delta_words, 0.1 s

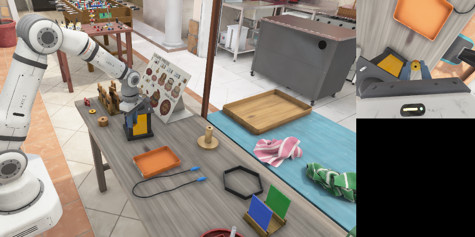R -179 659 958, 1 100 0, -43 0 -90, 24. Camera 810, 2 55 84, 100 -4 0

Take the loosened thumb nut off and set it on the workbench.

R left 11 down 24 near 19 cw 9 close 24
